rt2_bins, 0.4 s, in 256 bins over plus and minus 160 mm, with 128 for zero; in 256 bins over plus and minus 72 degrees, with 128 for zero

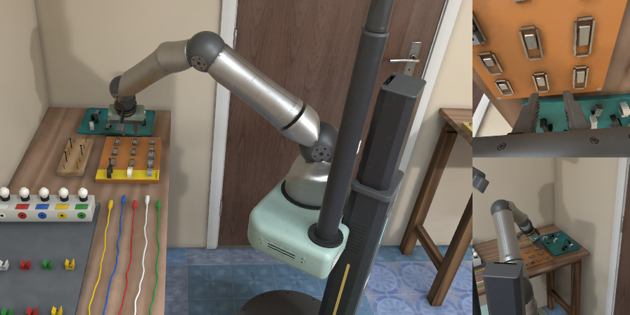R 688 28 62, 24 -36 -90, 82 57 -1, 32. Base. Camera -283 1067 866, 40 -75 -53, -85 -52 8

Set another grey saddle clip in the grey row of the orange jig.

0 199 113 123 120 122 126 182 128 128 128
